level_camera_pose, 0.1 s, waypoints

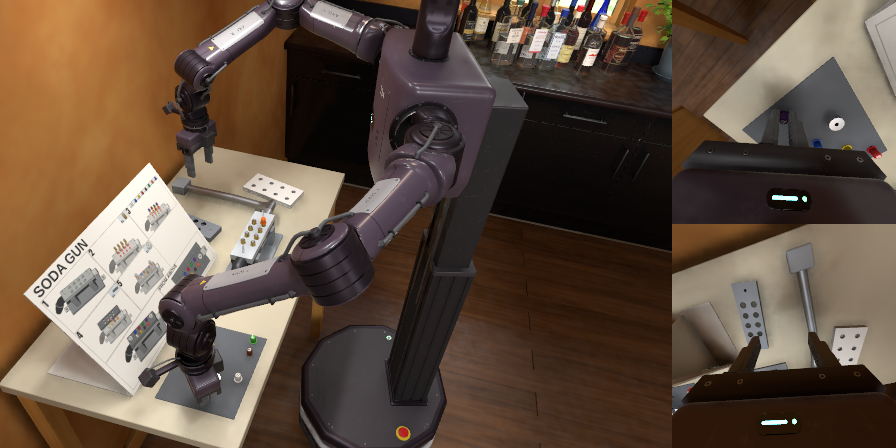R -303 796 1117, 0 100 0, 41 0 91, 68. L -187 929 516, 0 100 0, -53 0 85, 12. Base. Camera 1812, 6 66 75, 100 -9 0
R424699529500600500541500591068 L453732379500600500447500585012 B500500500

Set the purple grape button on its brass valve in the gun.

L453719380500600500448500585000
